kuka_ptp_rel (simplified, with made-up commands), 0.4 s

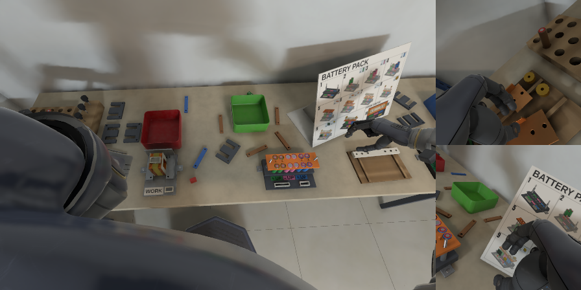R joints 53 54 -58 51 95 -78 -65, 557 -293 992, -5 33 -94, 62 75 23, 40, tips 15 19 124, 23 74 125, 6 74 125, -10 40 66, -22 39 59. L joints 67 36 36 62 -18 -56 7, 119 767 910, 10 1 -99, 23 -97 1, 18, tips 15 -30 124, 24 -63 125, 6 -63 125, -10 -40 66, -21 -39 60. Torso joints 715. Base. Head 22 62. Camera 93 24 1557, 43 17 -88, 37 -93 0

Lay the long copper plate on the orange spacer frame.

R: GRIP(40.7)
L: PTP_REL {A1 0.60, A2 -1.46, A3 0.22, A4 -3.80, A5 1.10, A6 5.47, A7 -0.25}
L: GRIP(9.5)
L: SET_thumb({thumb_x 0.0, thumb_y -4.0, thumb_z 0.0})
L: SET_index({index_x -0.1, index_y 4.2, index_z 0.0})
L: SET_middle({middle_x -0.1, middle_y 4.8, middle_z 0.3})
